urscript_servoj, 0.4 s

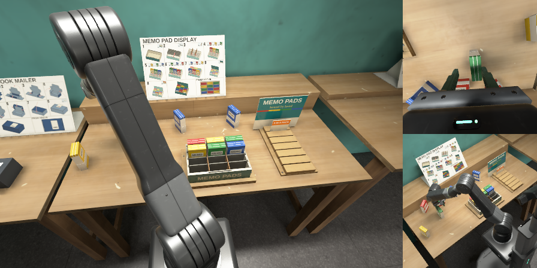R joints -32 43 76 0 61 -143, 559 237 134, 0 -1 -100, 7 100 -1, 54. Torso joints 473. Base. Head -6 44. Camera -86 -7 698, 71 -8 -70, -11 -99 0
servoj([-0.5631, 0.7573, 1.3317, -0.0063, 1.0574, -2.5007])
rq_move(130)
set_torso([0.473])
set_base([0.000, 0.000, 0.0000])
set_head([-0.1096, 0.7709])

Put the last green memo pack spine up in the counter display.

servoj([-0.5796, 0.7774, 1.2953, 0.0010, 1.0695, -2.5402])
set_head([-0.1079, 0.7708])
